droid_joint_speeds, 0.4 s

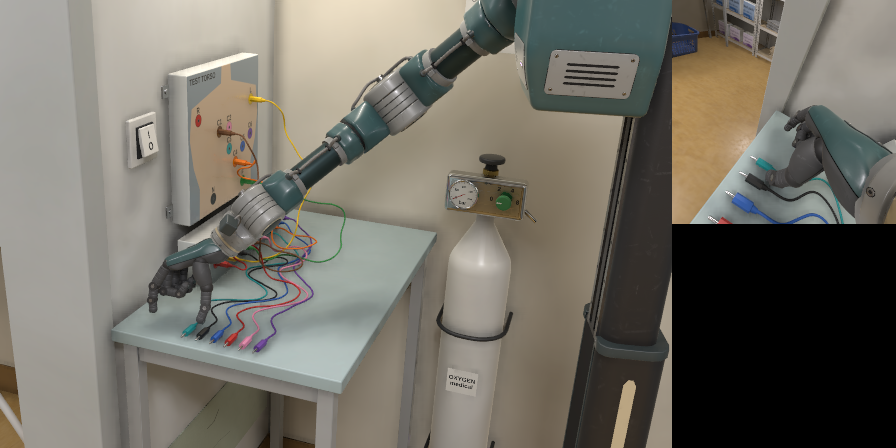R joints 43 26 -81 60 11 -21 87, 623 -70 31, 10 33 -94, 99 -7 9, 48, tips 15 4 124, 15 90 125, 6 44 74, -10 40 66, -21 39 59. Torso joints 902. Base. Camera 222 1074 656, 11 -93 -36, -99 -13 4

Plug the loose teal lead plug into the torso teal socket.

[-0.01, -0.03, 0.01, -0.07, -0.01, 0.04, 0.00, 0.50, 0.000, 0.000, 0.000, 0.000, 0.000, 0.000, 0.000, 0.000, 0.000, 0.000, 0.000, 0.000, 0.000, 0.000, 0.000, 0.000, 0.000, 0.000, 0.000]
